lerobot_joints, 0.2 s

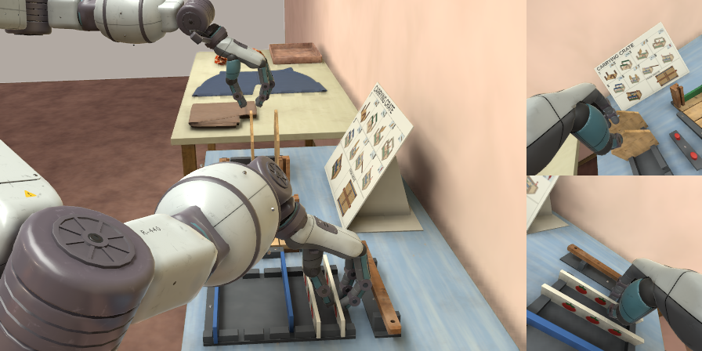R joints 81 55 -77 111 22 -70 82, 722 -253 36, 6 -1 -100, 97 -25 7, 1, tips 22 46 153, 30 68 155, 6 68 154. L joints 89 70 -64 102 68 -50 18, 774 412 208, 6 -1 -100, -96 26 -6, 22, tips 22 -37 153, 29 -79 155, 5 -79 154. Torso joints 408. Base. Camera 353 -1053 623, 27 88 -38, 95 -30 -3
{"right_j1.pos": 81.5, "right_j2.pos": 54.9, "right_j3.pos": -77.1, "right_j4.pos": 111.2, "right_j5.pos": 22.3, "right_j6.pos": -70.0, "right_j7.pos": 81.8, "right_grip.pos": 1, "right_thumb_x.pos": 21.8, "right_thumb_y.pos": 46.0, "right_thumb_z.pos": 152.8, "right_index_x.pos": 30.3, "right_index_y.pos": 67.6, "right_index_z.pos": 154.7, "right_middle_x.pos": 5.8, "right_middle_y.pos": 68.2, "right_middle_z.pos": 154.2, "left_j1.pos": 89.1, "left_j2.pos": 70.2, "left_j3.pos": -64.1, "left_j4.pos": 101.6, "left_j5.pos": 67.8, "left_j6.pos": -49.9, "left_j7.pos": 18.2, "left_grip.pos": 18, "left_thumb_x.pos": 21.6, "left_thumb_y.pos": -36.7, "left_thumb_z.pos": 152.9, "left_index_x.pos": 29.5, "left_index_y.pos": -78.7, "left_index_z.pos": 154.7, "left_middle_x.pos": 5.3, "left_middle_y.pos": -79.3, "left_middle_z.pos": 154.1, "t1.pos": 407.6, "forward.pos": 0.0, "left.pos": 0.0, "turn_left.pos": 0.0}

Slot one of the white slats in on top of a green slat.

{"right_j1.pos": 82.3, "right_j2.pos": 55.5, "right_j3.pos": -76.2, "right_j4.pos": 112.5, "right_j5.pos": 23.7, "right_j6.pos": -71.3, "right_j7.pos": 80.9, "right_grip.pos": 0, "right_thumb_x.pos": 22.6, "right_thumb_y.pos": 60.7, "right_thumb_z.pos": 147.8, "right_index_x.pos": 29.6, "right_index_y.pos": 56.6, "right_index_z.pos": 150.6, "right_middle_x.pos": 6.6, "right_middle_y.pos": 63.2, "right_middle_z.pos": 152.1, "left_j1.pos": 89.0, "left_j2.pos": 70.3, "left_j3.pos": -64.1, "left_j4.pos": 101.6, "left_j5.pos": 67.8, "left_j6.pos": -49.9, "left_j7.pos": 18.2, "left_grip.pos": 18, "left_thumb_x.pos": 21.7, "left_thumb_y.pos": -37.1, "left_thumb_z.pos": 152.9, "left_index_x.pos": 29.5, "left_index_y.pos": -78.5, "left_index_z.pos": 154.7, "left_middle_x.pos": 5.4, "left_middle_y.pos": -78.6, "left_middle_z.pos": 154.1, "t1.pos": 407.6, "forward.pos": 0.1, "left.pos": 0.0, "turn_left.pos": 0.0}
